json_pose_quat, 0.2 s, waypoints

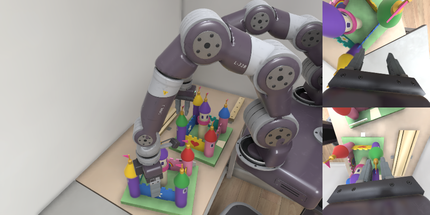R 429 106 205, 1 0 -100, 89 45 1, 26. L 271 420 171, -1 -1 -100, -92 40 1, 64. Base. Camera -78 678 784, 60 -54 -59, -68 -73 -3
{"right": {"position": [0.429, 0.106, 0.205], "rotation": [0.003, 0.524, 0.852, 0.003], "gripper": 0.026}, "left": {"position": [0.271, 0.420, 0.171], "rotation": [0.005, 0.548, -0.836, 0.000], "gripper": 0.064}, "base": [0.000, 0.000, 0.000]}

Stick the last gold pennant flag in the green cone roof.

{"right": {"position": [0.429, 0.107, 0.207], "rotation": [0.003, 0.524, 0.852, 0.002], "gripper": 0.000}}
